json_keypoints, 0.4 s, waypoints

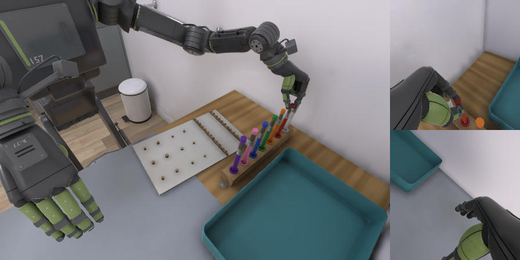R 524 -130 245, 0 0 -100, 100 0 0, 96, tips 15 -12 123, 21 106 124, 4 106 125, -13 107 122, -28 104 102. L 648 463 187, 35 -25 -90, -57 -82 1, 0, tips 15 -36 124, 16 -56 126, 7 -45 63, -10 -43 56, -22 -41 51. Base. Camera 769 -98 570, -48 49 -73, 70 71 2
{"right": {"points": [524.4, -129.8, 364.6, 466.1, -129.9, 244.7, 582.1, -129.9, 244.5], "thumb": [14.9, -12.0, 123.1], "index": [21.1, 105.6, 124.2], "middle": [3.9, 106.3, 125.3], "ring": [-12.5, 106.7, 121.6], "little": [-28.2, 104.4, 102.2]}, "left": {"points": [606.6, 492.9, 295.1, 642.6, 455.0, 186.6, 654.0, 471.5, 186.5], "thumb": [14.9, -35.8, 124.2], "index": [15.9, -56.4, 125.6], "middle": [6.7, -44.7, 62.9], "ring": [-10.1, -43.1, 56.1], "little": [-21.8, -41.5, 51.1]}, "base": [0.0, 0.0, 0.000]}

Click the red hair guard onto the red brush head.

{"right": {"points": [524.1, -130.4, 364.8, 465.8, -130.3, 245.0, 581.8, -130.4, 244.7]}, "left": {"points": [606.6, 491.5, 283.7, 642.7, 453.6, 175.2, 654.0, 470.1, 175.1], "thumb": [18.8, -60.1, 114.2], "index": [20.9, -31.6, 114.4], "middle": [6.7, -44.7, 62.8], "ring": [-10.4, -42.7, 55.8], "little": [-21.2, -41.0, 51.9]}, "base": [-0.1, 0.1, 0.000]}
